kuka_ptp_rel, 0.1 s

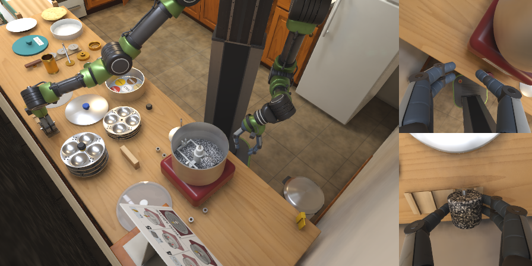R joints 51 44 38 -40 -73 -98, 440 -762 39, 0 0 -100, 55 84 0, 51, tips 0 -34 145, 12 34 147, -12 34 146. L joints -2 -16 133 45 -98 92, 402 119 134, 33 -10 -94, -13 -99 6, 36, tips 0 27 146, 12 -26 146, -12 -26 147. Torso joints 709. Base. Camera 1082 37 1064, -60 -10 -79, -22 97 5

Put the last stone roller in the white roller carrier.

R: PTP_REL {A1 0.02, A2 -0.23, A3 0.74, A4 0.10, A5 -0.38, A6 -0.36}
R: GRIP(35.7)
R: SET_index({index_x 0.0, index_y -1.1, index_z -0.1})
L: GRIP(36.6)
